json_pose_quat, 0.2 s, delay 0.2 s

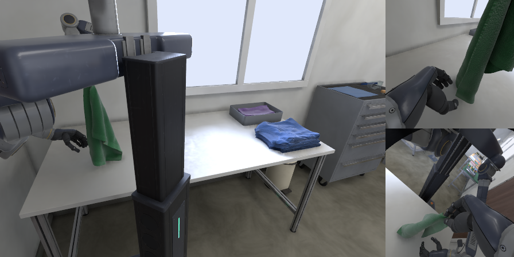R 380 -187 1247, -1 -1 -100, -81 59 0, 0, tips 18 43 124, 24 56 125, 4 50 127, -12 47 122, -28 49 109. L 449 -143 920, -65 -15 -75, -21 98 -1, 42, tips 15 -18 124, 21 -75 125, 4 -75 125, -13 -76 121, -28 -78 109. Base. Camera -403 416 1491, 37 -81 -46, -90 -44 4
{"right": {"position": [0.380, -0.187, 1.247], "rotation": [0.005, 0.454, -0.891, 0.001], "gripper": 0.000, "thumb": [0.018, 0.043, 0.124], "index": [0.024, 0.056, 0.125], "middle": [0.004, 0.050, 0.127], "ring": [-0.012, 0.047, 0.122], "little": [-0.028, 0.049, 0.109]}, "left": {"position": [0.449, -0.143, 0.920], "rotation": [0.354, 0.098, -0.929, 0.041], "gripper": 0.042, "thumb": [0.015, -0.018, 0.124], "index": [0.021, -0.075, 0.125], "middle": [0.004, -0.075, 0.125], "ring": [-0.013, -0.076, 0.121], "little": [-0.028, -0.078, 0.109]}, "base": [0.000, 0.000, 0.000]}

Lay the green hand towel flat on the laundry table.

{"right": {"thumb": [0.022, 0.082, 0.099], "index": [0.019, 0.035, 0.115], "middle": [0.005, 0.035, 0.118], "ring": [-0.012, 0.048, 0.122]}, "left": {"position": [0.433, -0.152, 0.904], "rotation": [0.345, 0.057, -0.936, 0.025], "index": [0.021, -0.074, 0.125], "little": [-0.027, -0.078, 0.109]}}
